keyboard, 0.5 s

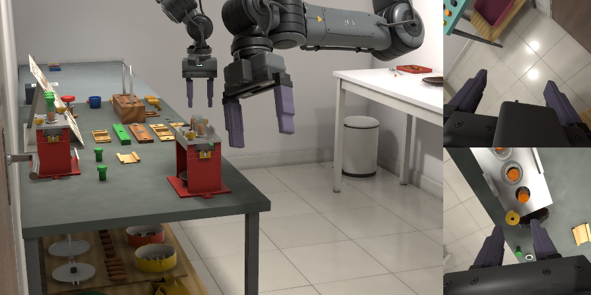R -61 375 1807, 0 100 0, -100 0 -3, 43. L 61 265 1030, 9 88 -46, -72 37 58, 94. Base. Camera 593, 0 27 96, 100 0 0

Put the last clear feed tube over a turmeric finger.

R> a5 f60 w114
